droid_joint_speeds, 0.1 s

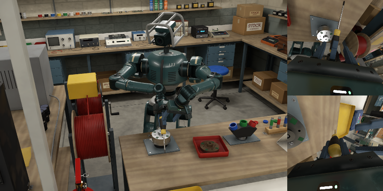R joints 88 6 -90 90 -137 71 137, 554 112 204, 70 26 -67, 42 60 68, 29. L joints 97 27 -89 50 -57 95 60, 576 153 255, -18 -48 -86, 58 -76 31, 56. Torso joints 459. Base. Camera 1789 441 962, -86 -30 -42, -32 95 -3

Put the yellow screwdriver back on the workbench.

[0.00, 0.00, 0.00, 0.00, 0.00, 0.00, 0.00, 1.00, 0.00, 0.01, 0.00, 0.01, 0.00, 0.00, 0.00, 0.49, 0.000, 0.000, 0.000, 0.00]
